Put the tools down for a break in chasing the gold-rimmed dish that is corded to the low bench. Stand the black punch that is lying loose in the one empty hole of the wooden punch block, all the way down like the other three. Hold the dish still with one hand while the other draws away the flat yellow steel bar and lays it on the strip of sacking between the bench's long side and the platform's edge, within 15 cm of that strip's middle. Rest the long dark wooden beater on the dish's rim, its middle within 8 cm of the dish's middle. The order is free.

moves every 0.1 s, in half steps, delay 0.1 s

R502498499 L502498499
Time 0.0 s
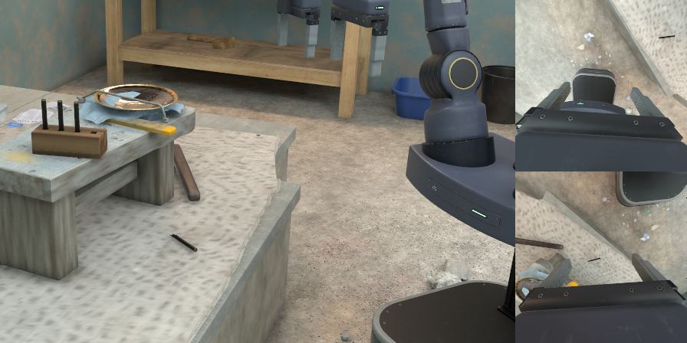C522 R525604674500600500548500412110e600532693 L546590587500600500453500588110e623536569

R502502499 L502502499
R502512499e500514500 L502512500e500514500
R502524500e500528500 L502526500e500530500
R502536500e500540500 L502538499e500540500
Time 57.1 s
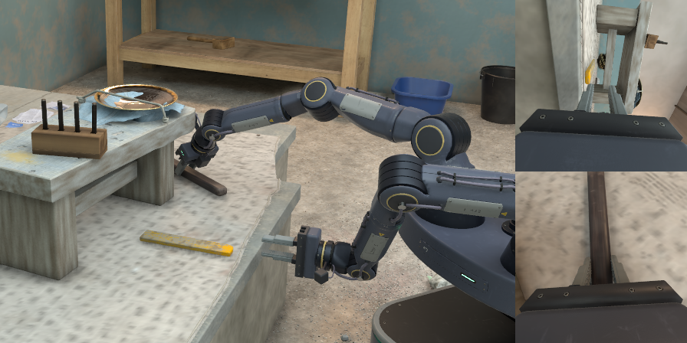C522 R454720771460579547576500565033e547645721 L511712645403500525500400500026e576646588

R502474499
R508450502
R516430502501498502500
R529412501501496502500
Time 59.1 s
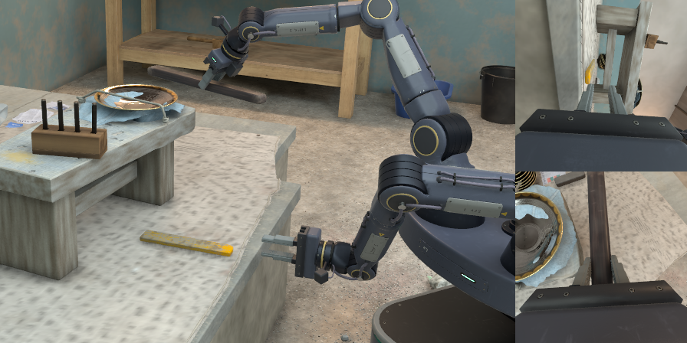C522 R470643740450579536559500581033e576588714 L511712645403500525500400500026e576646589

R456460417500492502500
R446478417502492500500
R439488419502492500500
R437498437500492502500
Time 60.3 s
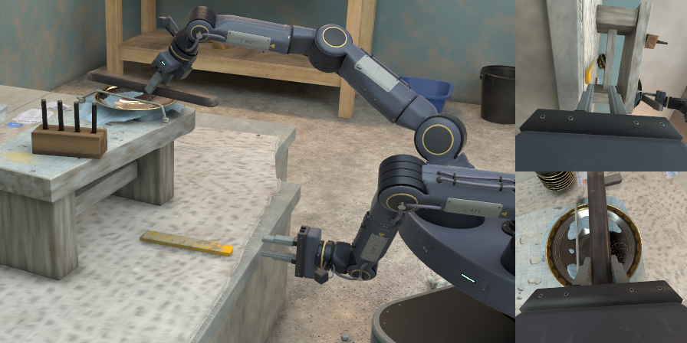C522 R438644719447579531550500587033e547608703 L511712645403500525500400500026e576646588

R504496501
hold
hold
R502496499
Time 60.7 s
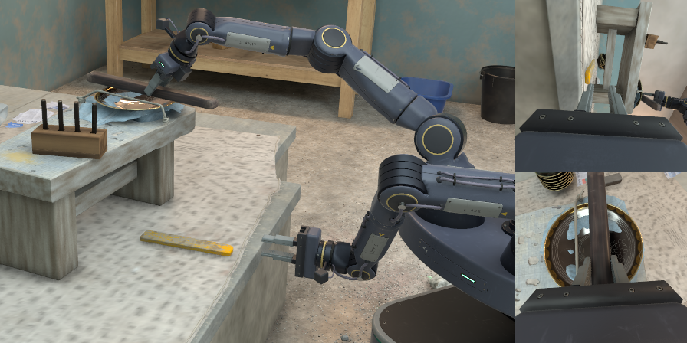C522 R438644719447579531550500587033e548608703 L511712645403500525500400500026e576646588

R502500499
R502504499
R502506500
R502506500
R502508499
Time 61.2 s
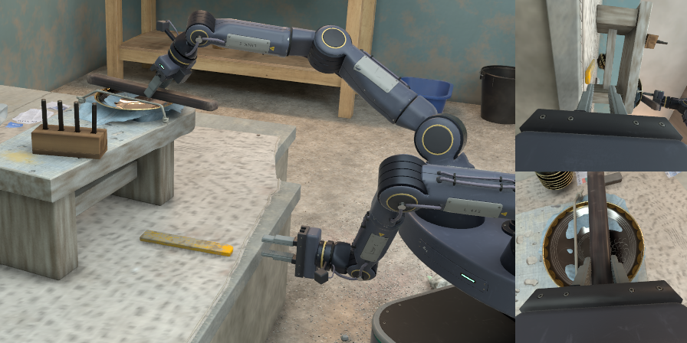C522 R438646720446579531550500587033e548608704 L511712645403500525500400500026e576646588

R502496499
hold
hold
hold
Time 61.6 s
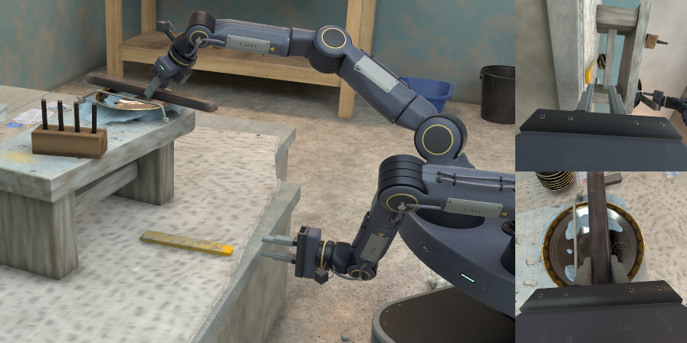C522 R438646720446578531550500587033e548608704 L511712645403500525500400500026e576646589

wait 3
R504498499498500500517
hold
hold
R502498499
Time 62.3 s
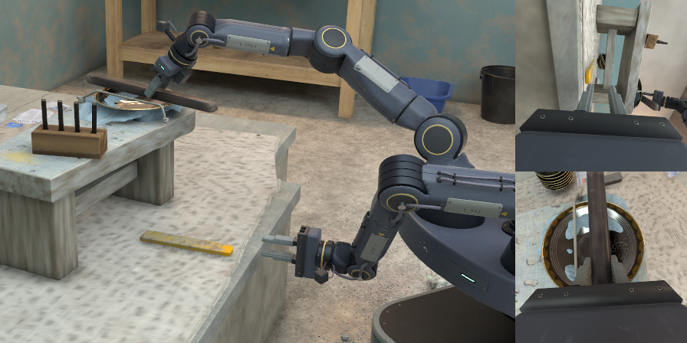C522 R438646720446579531550500587033e548608704 L511712645403500525500400500026e576646588

hold
hold
hold
hold
R507492498
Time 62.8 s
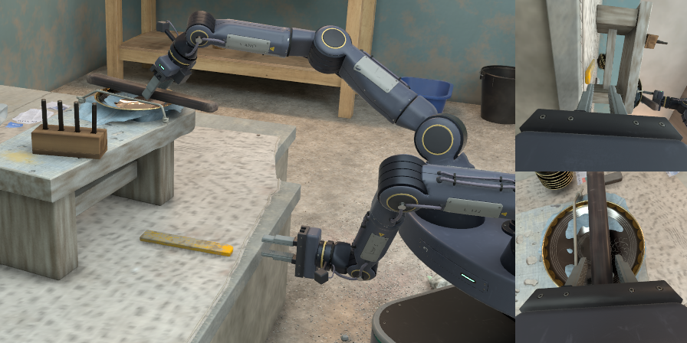C522 R438646719447579530550500587050e548608704 L511712645403500525500400500026e576646588

R512486495
R516474492
R524464487
R536454480
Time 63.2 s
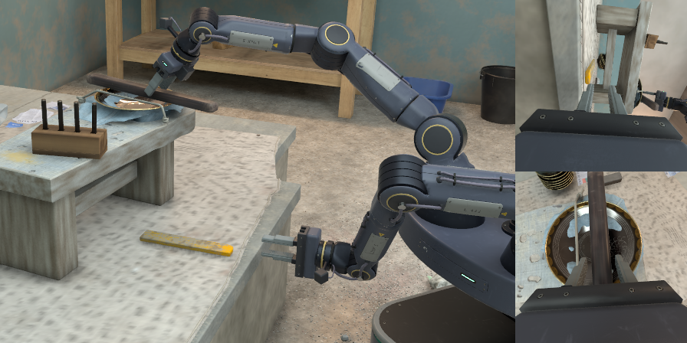C522 R441641718447579530550500587050e551604704 L511712645403500525500400500026e576646589

R547448474
R555442470
R559440467
R560444465
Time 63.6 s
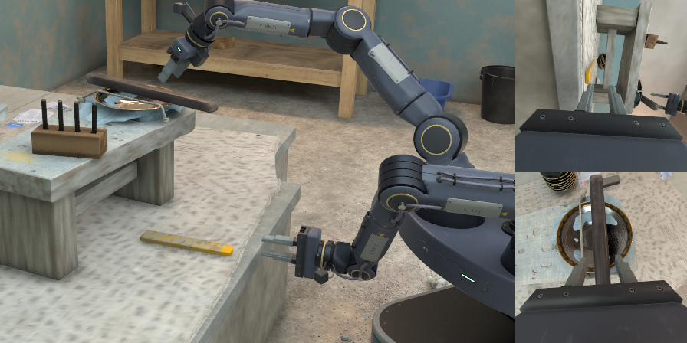C522 R452630711446579530550500587050e561594705 L511712645403500525500400500026e576646589

R552454471
R536468480
R524478487
R512488493
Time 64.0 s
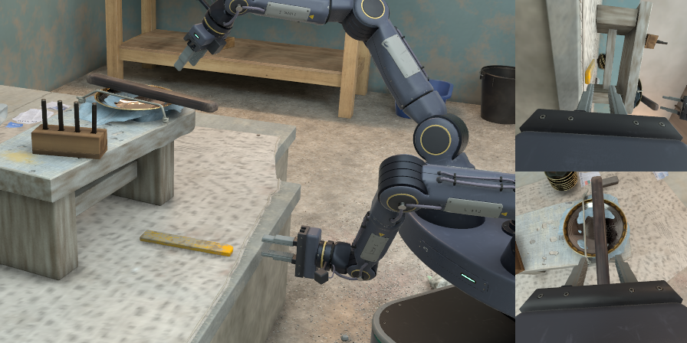C522 R460623707446579530550500587050e568587704 L511712645403500525500400500026e576646589

hold
hold
hold
hold
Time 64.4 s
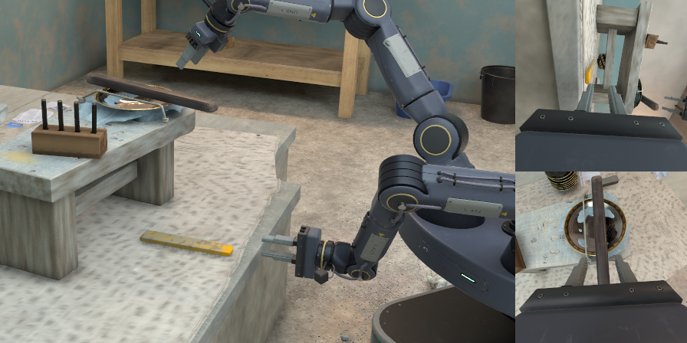C522 R461622707447579530550500587050e568587704 L511712645403500525500400500026e576646589

hold
hold
hold
hold
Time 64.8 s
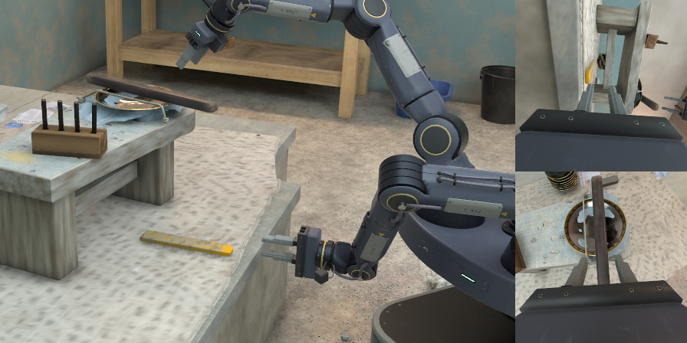C522 R460622707447579530550500587050e568587704 L511712645403500525500400500026e576646589

done
